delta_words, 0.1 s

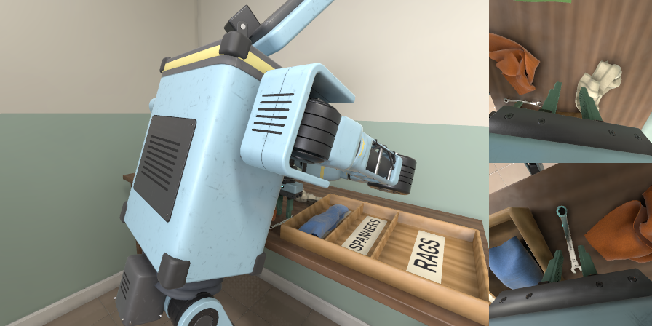R 151 365 798, -1 100 0, -69 0 73, 30. L 158 246 1040, 0 100 0, 78 1 63, 35. Base. Camera 1246, 0 22 97, 100 -2 0

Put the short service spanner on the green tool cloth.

R left 1 down 13 away 1 tipaway 0 L right 0 B500500500
